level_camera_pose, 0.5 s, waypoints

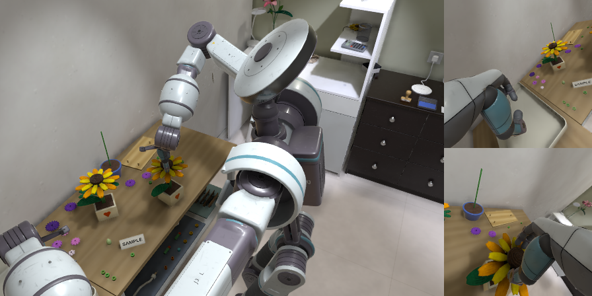R -246 1043 1148, 1 100 1, -20 -1 98, 65, tips 21 15 153, 34 100 155, 9 101 155. L -533 918 586, 0 100 0, 67 0 -74, 14, tips 24 -34 133, 26 -82 135, 9 -54 93. Base. Camera 1271, 0 64 77, 100 0 0
R438761537501600501480499598065t500500500i500500500m500500500 L367730396500600500567500426014t500500500i500500500m500500500 B500500500

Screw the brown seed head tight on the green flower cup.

R438761537501600501480499598048t500507500i500490500m500488500 L367729396t499501500
